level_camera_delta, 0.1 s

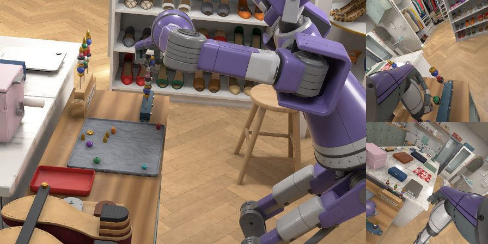R -40 459 1971, 0 100 0, -100 0 7, 96, tips 15 -12 123, 21 106 124, 4 106 125, -13 107 122. L -45 746 1784, -2 100 2, 68 3 -74, 5, tips 18 -32 107, 18 -60 108, 7 -44 68, -10 -41 61. Base. Camera 879, 4 46 89, 100 -9 0

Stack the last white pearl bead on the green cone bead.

R500500500 L500505500499500501497t500499499i500503499m500500500r500500499 B500500500
